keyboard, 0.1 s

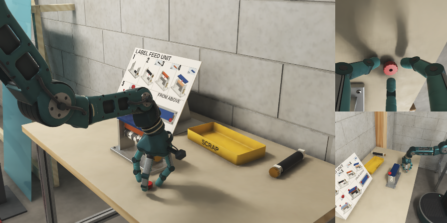R -56 531 915, -19 98 -7, -93 -20 -32, 43, tips 0 -32 152, 25 14 153, -25 14 153. Base. Camera 552, 0 33 94, 100 0 0

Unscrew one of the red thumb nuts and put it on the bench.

> a5 r12 w5 e2 z2 thumb 0 2 0
